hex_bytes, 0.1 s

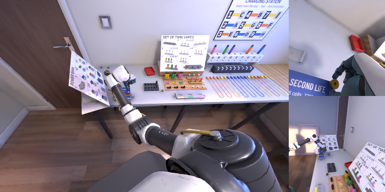R -108 543 567, 1 100 0, 22 0 98, 13, tips 12 27 124, 19 65 126, 6 45 70, -9 41 62, -22 41 56. Base. Head -32 47. Camera 646, 1 75 66, 100 -2 0

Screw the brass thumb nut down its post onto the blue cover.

800800800800800800F557DF8178028137E6802800800800800800800800800800800800800800800
